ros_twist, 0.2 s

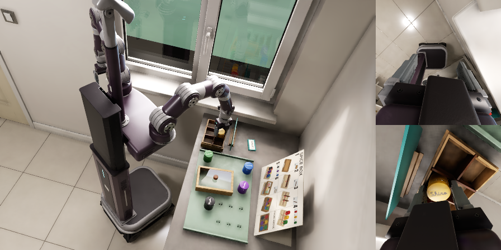R 488 -233 59, 0 -1 -100, -96 27 0, 58. L 104 433 196, 0 -1 -100, 98 -20 0, 94. Base. Camera -528 -895 1544, 46 43 -77, 76 -65 9

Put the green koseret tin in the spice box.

right_twist: {linear: {x: 0.001, y: -0.002, z: 0.018}, angular: {x: 0.00, y: 0.00, z: 0.00}}
right_gripper: {position: 0.065}
left_twist: {linear: {x: 0.000, y: 0.000, z: 0.000}, angular: {x: 0.00, y: 0.00, z: 0.00}}
left_gripper: {position: 0.094}
cmd_vel: {linear: {x: 0.000, y: 0.000}, angular: {z: 0.00}}
